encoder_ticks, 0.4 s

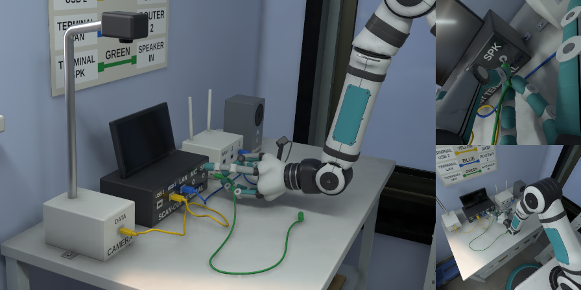R joints -2 47 123 -2 -67 -165, 697 35 901, 97 7 -22, -23 23 -95, 4, tips 0 -10 146, 95 -31 143, 6 8 146, -6 9 146, -90 -29 145. Torso joints 669. Camera 127 1145 1376, 45 -84 -30, -87 -49 5
2020,2579,3452,2029,1282,165,4,0,-10,146,95,-31,143,6,8,146,-6,9,146,-90,-29,145,669

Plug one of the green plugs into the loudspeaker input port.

2143,2530,3504,1889,1285,206,0,0,7,136,100,-32,140,-4,-4,137,3,-5,136,-90,-30,145,669
